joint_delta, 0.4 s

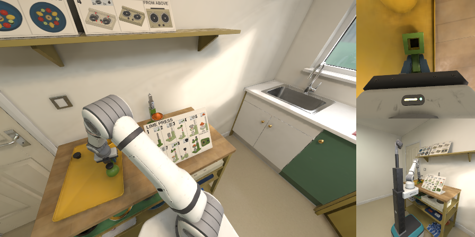R joints -32 43 101 -15 27 50, 573 287 27, 21 -1 -98, -10 -99 -1, 20. Torso joints 564. Base. Camera 0 111 726, 69 -35 -63, -46 -89 0

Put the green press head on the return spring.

R503475502511520484490
